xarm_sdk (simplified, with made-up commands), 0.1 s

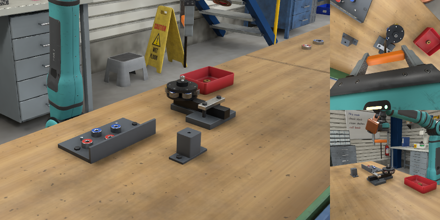R 639 -20 243, 0 -1 -100, -75 66 0, 83. Camera 1378 -882 483, -63 68 -38, 73 69 1
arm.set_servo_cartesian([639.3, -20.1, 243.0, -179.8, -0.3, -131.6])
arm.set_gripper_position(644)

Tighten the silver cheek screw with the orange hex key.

arm.set_servo_cartesian([607.9, 9.7, 237.2, -180.4, 0.1, -123.1])
arm.set_gripper_position(567)
